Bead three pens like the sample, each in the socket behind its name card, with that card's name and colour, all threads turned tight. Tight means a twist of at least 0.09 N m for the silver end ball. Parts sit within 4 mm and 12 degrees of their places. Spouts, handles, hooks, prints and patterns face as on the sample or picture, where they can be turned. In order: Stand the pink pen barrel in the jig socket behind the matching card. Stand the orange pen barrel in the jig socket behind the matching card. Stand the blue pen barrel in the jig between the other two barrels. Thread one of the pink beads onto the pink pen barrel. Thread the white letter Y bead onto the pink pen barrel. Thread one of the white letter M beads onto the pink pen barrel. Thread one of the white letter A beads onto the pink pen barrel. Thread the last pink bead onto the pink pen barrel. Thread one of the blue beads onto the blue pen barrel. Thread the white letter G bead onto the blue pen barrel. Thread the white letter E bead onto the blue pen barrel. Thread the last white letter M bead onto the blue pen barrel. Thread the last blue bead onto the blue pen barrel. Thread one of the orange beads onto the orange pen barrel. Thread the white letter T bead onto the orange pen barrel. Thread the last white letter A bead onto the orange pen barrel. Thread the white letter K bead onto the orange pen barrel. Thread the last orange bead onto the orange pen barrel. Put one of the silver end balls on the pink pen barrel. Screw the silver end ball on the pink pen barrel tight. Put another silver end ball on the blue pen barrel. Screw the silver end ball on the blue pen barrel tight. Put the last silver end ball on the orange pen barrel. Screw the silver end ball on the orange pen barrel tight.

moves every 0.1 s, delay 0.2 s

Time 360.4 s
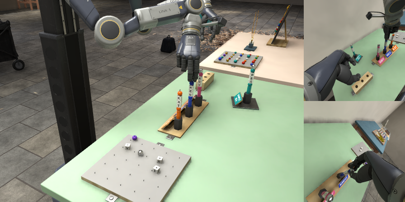C528 R533578455501600500484500401006t515535624i524556625m507556626r490542559l479541554e463542458 L558565534479591464437515576018t515477624i515429626m506457574r490460566l479461559e487558579

R499501500501486500500t500499500i500501500m500501500
R498501500501475500500t500498500i500502500m500502500
R498501500500464501500t500497500i500504500m500504500
R498501500500456501500t500496500i500504500m500505500
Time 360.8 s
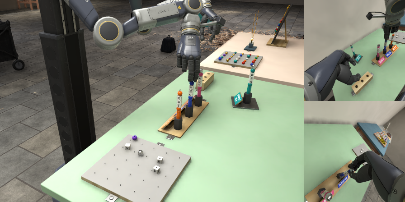C528 R533578455501600500494500400008t515534625i524557625m507556626r490542559l479541554e462543457 L558565534479591464437515576018t515477624i515429626m506457574r490460566l479461559e487558579

R498500500501453500500t500495500i500506500m500508500r500499503l500500502
R498499500501452500500t500498500m500505500r500499504e464514481
R498499500500452500500r500499505
R498500500500452499500r500499503l500500502
